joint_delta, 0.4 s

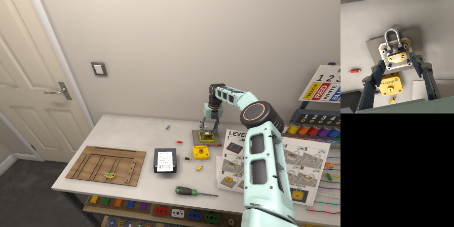R joints 17 76 45 47 -46 70 8, 706 -2 89, 0 1 -100, 15 -99 -1, 68. Torso joints 446. Base. Camera 4 146 773, 77 10 -63, 13 -99 0

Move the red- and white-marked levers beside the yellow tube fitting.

R494521490492499483503500 B500500500
